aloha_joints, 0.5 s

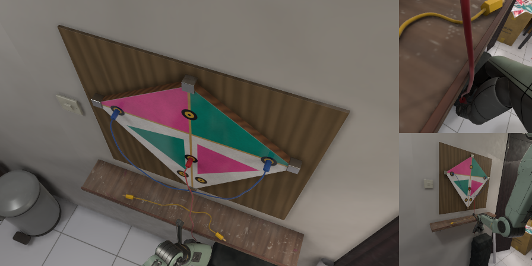R joints 26 6 73 -11 -53 77, 556 -227 704, 38 31 -87, 5 -95 -31, 1, tips 20 42 149, 22 70 150, 8 52 89, -13 48 79. Torso joints 725. Camera 204 -341 2106, 50 14 -85, 26 -97 0
[0.457, 0.103, 1.269, -0.184, -0.916, 1.339, 0.00, 0.020, 0.042, 0.149, 0.022, 0.070, 0.150, 0.008, 0.052, 0.089, -0.013, 0.048, 0.079, 0.725]

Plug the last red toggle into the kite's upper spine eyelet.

[0.487, 0.057, 1.342, -0.153, -0.891, 1.269, 0.00, 0.022, 0.059, 0.143, 0.024, 0.053, 0.144, 0.008, 0.052, 0.081, -0.013, 0.048, 0.072, 0.725]
